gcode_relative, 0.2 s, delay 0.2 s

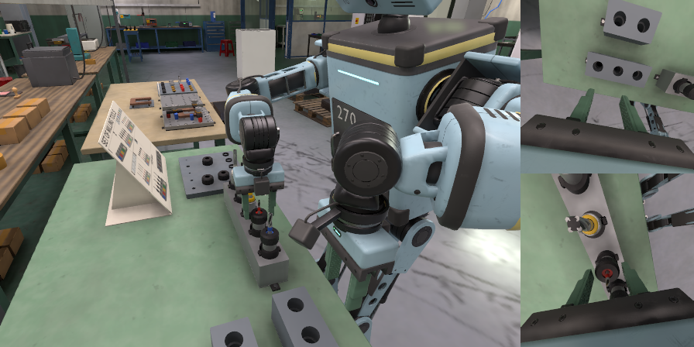R 399 80 973, -2 -1 -100, -99 12 2, 51. L 378 401 1058, 0 0 -100, -1 -100 0, 46. Base. Camera 592 655 1413, -28 -83 -48, -95 32 1

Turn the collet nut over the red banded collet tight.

T1 G91 G1 X-0.2 Y-0.3 Z0.0 A0.0 B0.1 C1.4 S8.8
